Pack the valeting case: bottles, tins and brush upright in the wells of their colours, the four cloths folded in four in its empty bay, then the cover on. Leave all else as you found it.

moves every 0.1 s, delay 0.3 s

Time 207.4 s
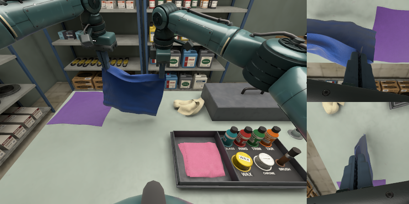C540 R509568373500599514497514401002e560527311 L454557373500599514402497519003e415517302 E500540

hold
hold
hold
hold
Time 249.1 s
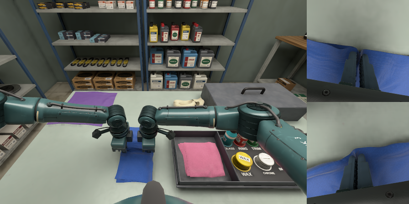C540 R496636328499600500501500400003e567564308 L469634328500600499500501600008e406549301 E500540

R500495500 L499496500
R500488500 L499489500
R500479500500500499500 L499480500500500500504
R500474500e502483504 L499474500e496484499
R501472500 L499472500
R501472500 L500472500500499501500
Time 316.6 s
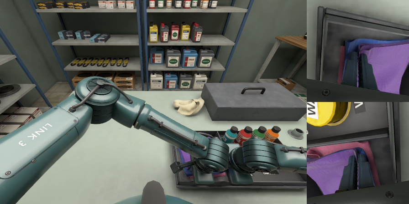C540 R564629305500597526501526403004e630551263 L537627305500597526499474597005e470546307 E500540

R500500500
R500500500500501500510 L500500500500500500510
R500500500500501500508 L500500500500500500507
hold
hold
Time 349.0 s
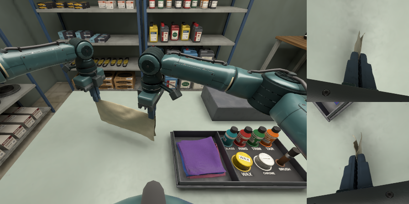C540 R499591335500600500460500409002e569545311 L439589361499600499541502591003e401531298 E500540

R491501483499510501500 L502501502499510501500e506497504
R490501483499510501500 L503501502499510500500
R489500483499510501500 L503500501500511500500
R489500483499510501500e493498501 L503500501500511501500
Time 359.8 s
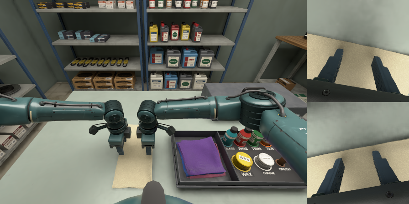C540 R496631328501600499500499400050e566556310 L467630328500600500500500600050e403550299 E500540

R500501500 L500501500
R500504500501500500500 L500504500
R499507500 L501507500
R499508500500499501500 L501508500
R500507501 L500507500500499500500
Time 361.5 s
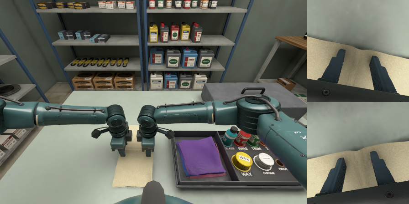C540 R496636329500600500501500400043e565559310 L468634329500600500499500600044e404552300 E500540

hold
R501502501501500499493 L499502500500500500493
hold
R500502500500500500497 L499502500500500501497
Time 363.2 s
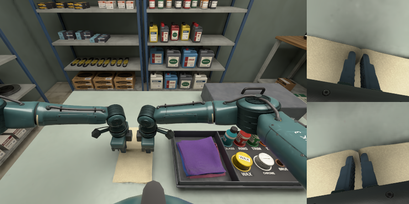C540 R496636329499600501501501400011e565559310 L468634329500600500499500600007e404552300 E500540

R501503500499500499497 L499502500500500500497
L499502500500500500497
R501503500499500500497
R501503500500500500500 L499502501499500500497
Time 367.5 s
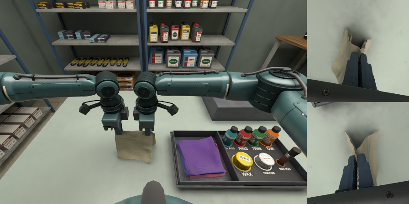C540 R496602328500600500501500400004e569540312 L468600328500600500499500600003e400534298 E500540

R500475500 L500475500
R500481500 L500480501
R500487500 L500487501
L500493501
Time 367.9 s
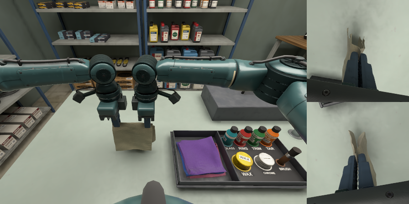C540 R496591329500600500500500400004e569534311 L468589328500600500499500600003e400530297 E500540

R500498500
hold
hold
hold
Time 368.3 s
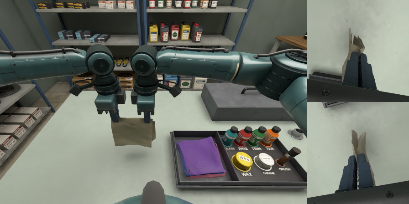C540 R496587329500600500501500400004e569533311 L468585328500600500499500600003e400528297 E500540

hold
hold
hold
hold
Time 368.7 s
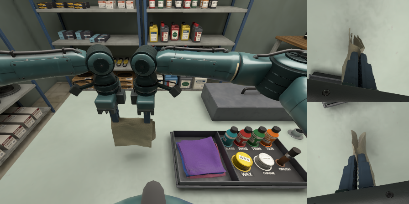C540 R496587329500600500501500400004e569533311 L468585328500600500499500600003e400528297 E500540

hold
hold
hold
hold
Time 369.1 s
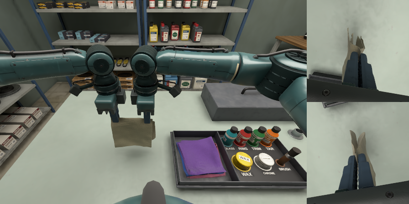C540 R496587329500600500501500400004e569533311 L468585328500600500499500600003e400528297 E500540

hold
hold
hold
hold
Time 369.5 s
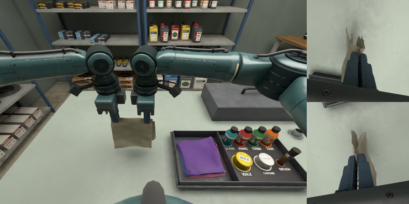C540 R496587329500600500501500400004e569533311 L468585328500600500499500600003e400528297 E500540

hold
hold
hold
hold
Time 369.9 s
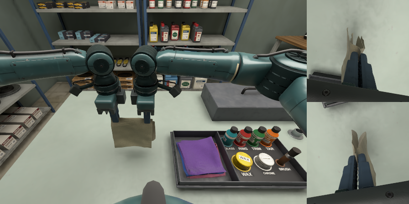C540 R496587329500600500501500400004e569533311 L468585328500600500499500600003e400528297 E500540

hold
hold
hold
hold
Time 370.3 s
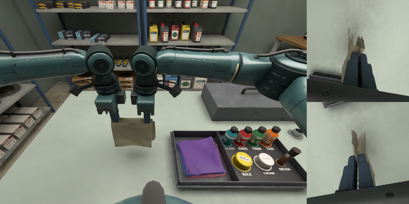C540 R496587329500600500501500400004e569533311 L468585328500600500499500600003e400528297 E500540

hold
hold
hold
hold
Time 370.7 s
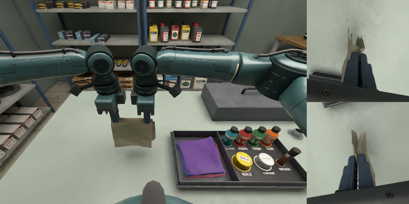C540 R496587329500600500501500400004e569533311 L468585328500600500499500600003e400528297 E500540

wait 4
R501500500 L501500500
R505500502501500500500 L506500502501500500500
R511499505502500500500 L512500505502500500500
R520498510504500500500 L519499509504500500500
R526498513505500500500 L526498513505500500500
R533498515506499500500 L533497516506500500500
R537498518507499500500 L537498518507500500500
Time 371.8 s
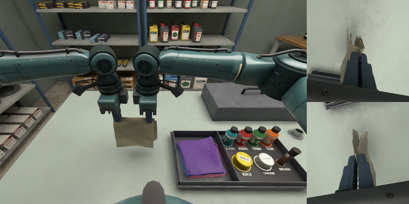C540 R499587330500600502500502400004e573532310 L471585330500600502499498600003e404528299 E500540

R539497519507500500500 L539498519508500500500e534494513
R540497519507500500500 L540498518508500499500
R540498519506500500500e531497485 L541498518506500499500
R540500518505500499500 L540500518504500500500
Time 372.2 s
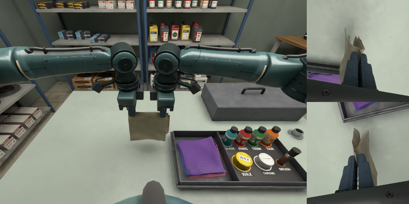C540 R513586337499599511501511401004e587532306 L486585337500599511499489599003e417527306 E500540

R540501518504500499500 L540500518504500500500
R541502517503500500500 L540501517504500500500
R541501517503500500500 L540501517504500500500
R540501517503500500500 L541501517503500500500e545503499
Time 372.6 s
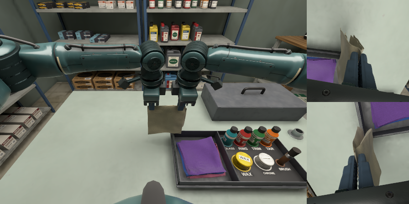C540 R531586345500598520501520402004e599532300 L503584345500598519499481598003e435527310 E500540

R540501517503500500500 L540501517503500500500e546502496
R539503516503500500500 L538502516503501500500e546506494
R533510512 L532509513503501500500e539510493
R524517508501500499500 L524516508e529511493
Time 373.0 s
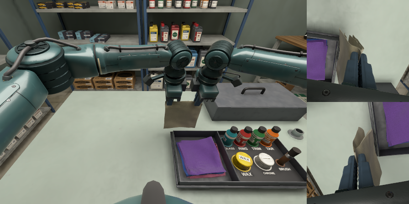C540 R548586353499597524501524403004e609534293 L521585352499597523499477597003e455529310 E500540

R515520501 L515521501
R508521492501500500500 L509522492501500499500
R504517483 L504517483
R501512477 L501511478
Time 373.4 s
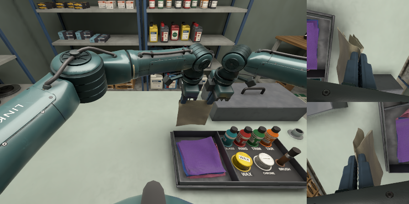C540 R561592357500597526501526403004e614537289 L534590357500597525499475597003e468533307 E500540

R500510476 L500510477
R500511478e509501490 L500511478
R500512480e507500491 L500512479
R499513480 L500513479
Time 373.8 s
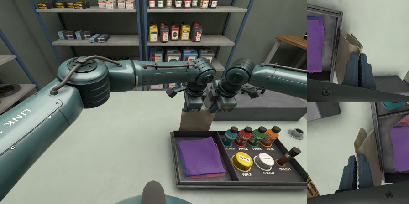C540 R563598350500596527501527404004e619540283 L535596350500596526499474596003e465535308 E500540

R500513479 L500514479
R500513480 L500513480
R500513480 L500513480499500500500e497500500
R500514480499500500500 L500513480
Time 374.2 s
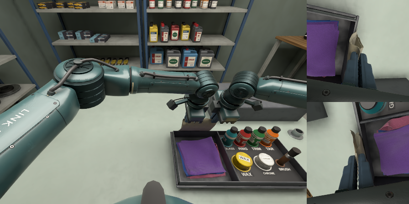C540 R563604341500596527501527404004e622541279 L535602340500596526499474596003e463537309 E500540

R500514480 L500513479
R500513480 L500513479
R500513480 L500513480
R500513480 L501513479
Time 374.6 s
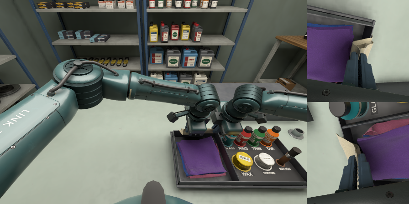C540 R563609332500597526501526403004e624543275 L535607332500597526499474597003e463537309 E500540

R500513480 L501514479
R500513479 L500513480
R500514479e503501493 L500513480
R500514480 L500513479
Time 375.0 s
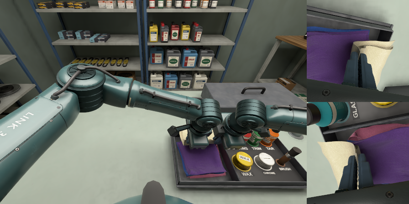C540 R563615323500597526501526403004e627545271 L536613323500597526499474597003e464540309 E500540

R500513480 L500514479
R500513480 L500513480
R500513480 L500513480
R500512481 L500512481
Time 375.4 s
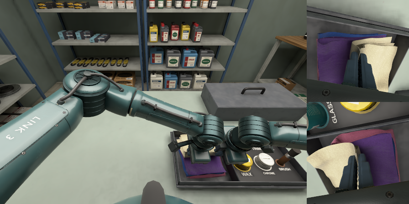C540 R563621314500597526501526403004e628547268 L536619314499597526499474597003e465543308 E500540

R500510485 L500509485
R500507490 L501506490500500499500e503500499
L500504495
hold
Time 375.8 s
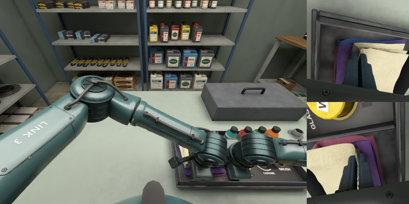C540 R563626306500597526501526403004e629549265 L536624306499597526499474597003e468546307 E500540

R500500500
hold
hold
R500500500500500500510 L500500500500500500510
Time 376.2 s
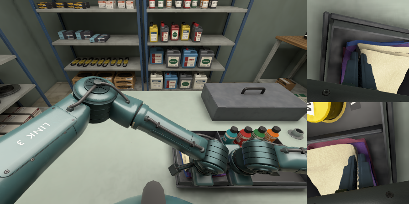C540 R563628304500597526501526403005e629549264 L536626304500597526499474597003e468546307 E500540

R500500500500500500507 L500500500500500500509
hold
hold
R500500500500500500508 L500500500500500500508
hold
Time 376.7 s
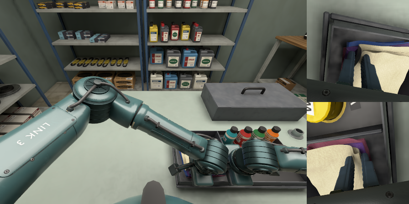C540 R563628304500597526501526403012e629549264 L536626304500597526499474597012e468546307 E500540

hold
hold
hold
R500498499 L500498499
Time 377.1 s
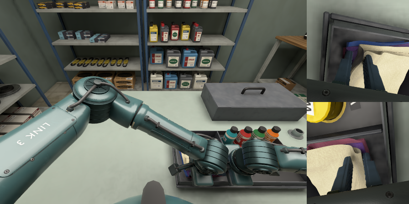C540 R563628304500597526501526403020e629549264 L536626304500597526499474597020e468546307 E500540

R500496497 L500496497
R500493495 L500493495
R500491495 L500491495
R500489495 L500489495
R500487495 L500487496
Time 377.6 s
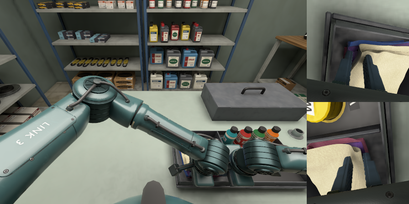C540 R563626303500597526501526403020e630549263 L536624303500597526499474597020e468545307 E500540

R500486497 L500485497
R501485499 L500485499
R501484501 L500484502
R500485504 L500485504
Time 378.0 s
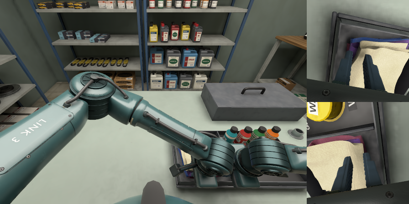C540 R563620301500597526501526403020e631547261 L536618301500596526499474596020e468542308 E500540

R500491503 L500491503
hold
hold
hold
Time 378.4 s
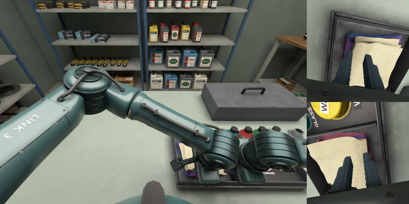C540 R563615302500597526501526403020e631545260 L536613302500597526499474597020e466539308 E500540

R499495504501500500500 L494497500499500500500
R498488509502500500500 L486493501498500499500
R497479514502500500500 L477488502497501497500
R496473519503500500505 L469485502496501496500
R492470523504500500500 L463484502496500496500e452489506
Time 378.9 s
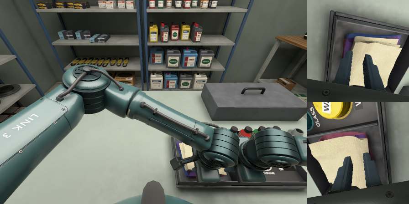C540 R563613303499596527501527404020e631545261 L534612302500597525499475597020e463538309 E500540

R488469526504500500511 L460484502495500496506e450487502
R484470527503500500500e487487528 L457487502496501495500e444492498
R481472527503500500507 L454490503496501495513
R479472528504500500500 L452494502497501494500
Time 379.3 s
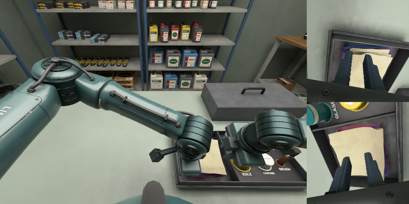C540 R560602312499595531501531405029e629542267 L520606303506598520498480598020e443534311 E500540

R479473527503500500505 L452498501497501493509
R482476524503500500500 L452500501497501493500
R484479521503500500500 L451499502497500493509
R489485516 L451499502498500493500
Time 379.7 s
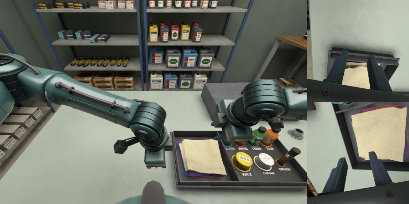C540 R552589324499593536501536407042e622536279 L500602303516598515498485599039e415534306 E500540

R493490510501500500500 L452499502498501494508
R497496504501500500500 L452499502497501494500
R499499501501500500503 L451499502497500493509
L451499502498500493500
